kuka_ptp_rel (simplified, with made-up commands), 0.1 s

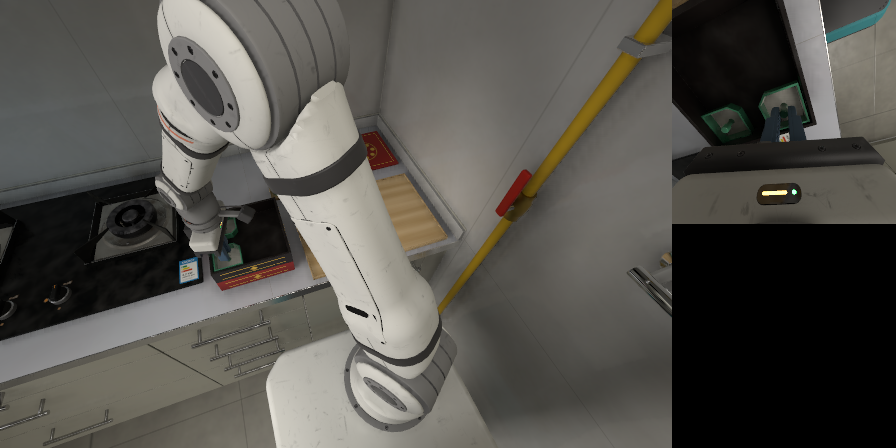R joints -35 22 121 0 37 -39, 416 253 97, 0 0 -100, -97 26 0, 11. Torso joints 485. Base. Camera -6 126 688, 57 -19 -80, -32 -95 0

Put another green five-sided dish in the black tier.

PTP_REL {A1 -0.13, A2 0.44, A3 0.08, A4 -0.01, A5 -0.51, A6 0.13}
GRIP(6.4)
